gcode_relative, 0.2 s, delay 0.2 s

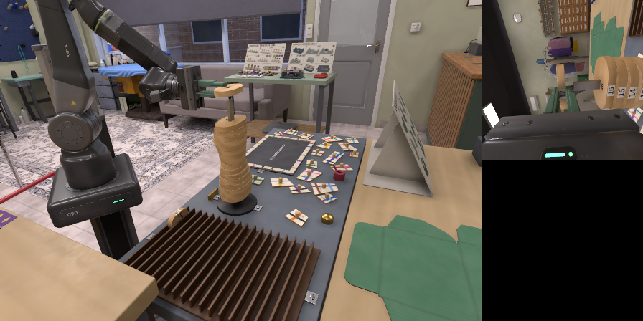R 353 365 333, 82 58 0, -1 0 -100, 13. Base. Camera 998 94 464, -81 40 -43, 46 89 -5

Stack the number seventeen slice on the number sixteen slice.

G91 G1 X0.2 Y-0.2 Z-3.4 A0.0 B0.0 C0.0 S0.0
